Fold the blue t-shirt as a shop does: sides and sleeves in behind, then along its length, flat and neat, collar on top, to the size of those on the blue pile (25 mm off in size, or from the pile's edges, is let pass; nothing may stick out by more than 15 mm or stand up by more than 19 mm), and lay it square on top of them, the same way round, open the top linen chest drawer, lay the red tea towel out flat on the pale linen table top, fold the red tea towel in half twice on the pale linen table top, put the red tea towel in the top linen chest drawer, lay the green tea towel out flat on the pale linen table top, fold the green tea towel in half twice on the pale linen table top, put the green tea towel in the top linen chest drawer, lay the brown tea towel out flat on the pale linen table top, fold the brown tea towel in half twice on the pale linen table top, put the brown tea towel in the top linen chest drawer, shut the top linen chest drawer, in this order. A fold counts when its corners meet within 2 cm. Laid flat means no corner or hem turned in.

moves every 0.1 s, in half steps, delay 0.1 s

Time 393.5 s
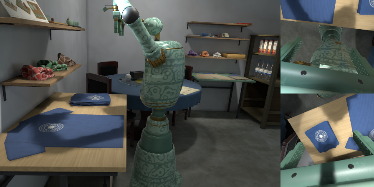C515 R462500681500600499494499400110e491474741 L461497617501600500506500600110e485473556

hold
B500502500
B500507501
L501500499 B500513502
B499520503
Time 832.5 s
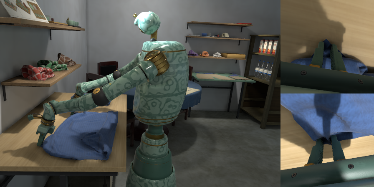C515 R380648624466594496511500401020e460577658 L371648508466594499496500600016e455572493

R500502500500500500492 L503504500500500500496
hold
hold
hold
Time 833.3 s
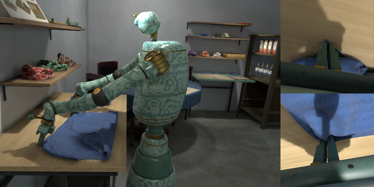C515 R380648624467594496511499401005e460577658 L371648508466594499496499600004e456572493

hold
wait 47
R500494503501502501500 L483494498499500501500
R500486506500502503500 L465480497499500504500
R499482507499502504500 L460468498499500507500
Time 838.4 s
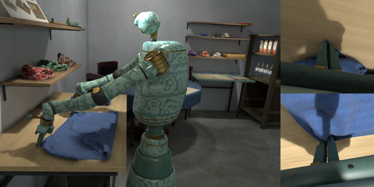C515 R380647625466594496510500401005e461577659 L367646508465594499496500600004e453569497

R500478506 L469460498499500507500
R500476503500502503500 L480456495499500507500
R499476504502502504500 L487450496500500508500
R502476504500502506500 L497444497500500508500
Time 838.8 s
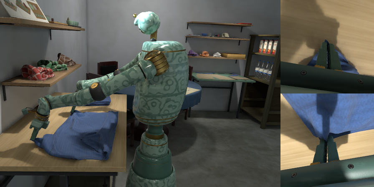C515 R379642626463593497509500400005e461576662 L362637507460591498496500600004e452567494

R506476506500500506500 L506436500500500508500e514494436
R510474504500500506500 L516428501500500508500
R514474502497500506500 L523424502500500508500
R516476504497500506500 L530426501500500508500
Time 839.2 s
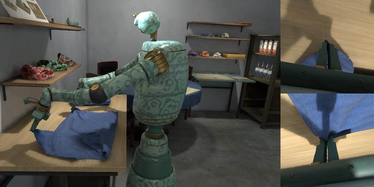C515 R381637626459591496509500400005e464575667 L365623507454589498496500600004e456565480

R517480502500500506500 L534434502500500508500
R518482504500500506500 L541446503500500508500
R520484502499500507500 L547452503500500506500
R523486502499500507500 L558456503500500506500
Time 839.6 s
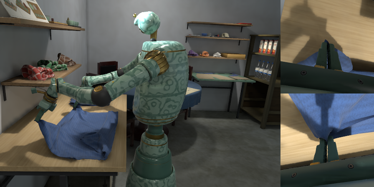C515 R385633627455589496509499400005e468575672 L373610508448585498496500600004e461565469

R527486504499500507500 L567460505
R528486502499500507500 L575466505499500504500
R528490502500500506500 L578470505500500506500
R528494502500500506500 L579478506500500506500
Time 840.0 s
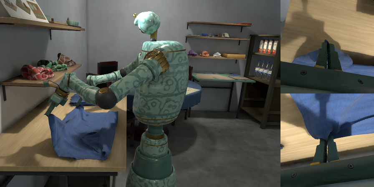C515 R390631628450587495509500400005e472575677 L388602509444583498496500600004e469564459

R527496501499500507500 L577488506500500503500e532492464
R527498501500500506500e519496521 L574500507
R527502501502500504500 L572512505
R526504502500500503500 L575524505
